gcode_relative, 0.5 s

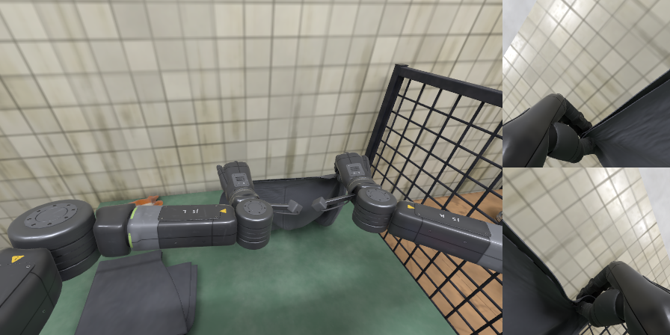R 564 -355 1124, 67 -33 -67, 70 0 71, 0, tips 17 39 125, 22 52 126, 6 48 125, -12 47 122, -28 49 109. L 563 -42 1125, 69 17 -70, -71 0 -71, 0, tips 14 -37 124, 22 -49 125, 4 -48 126, -12 -47 122, -28 -88 110. Base. Head -9 34. Camera 80 -16 1503, 82 -12 -57, -15 -99 0

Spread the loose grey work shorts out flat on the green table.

T1 G91 G1 X-33.4 Y-0.2 Z-29.8 A0.1 B2.2 C0.1 S0.2
T2 G91 G1 X-33.5 Y-0.6 Z-29.8 A0.0 B2.1 C0.1 S0.0
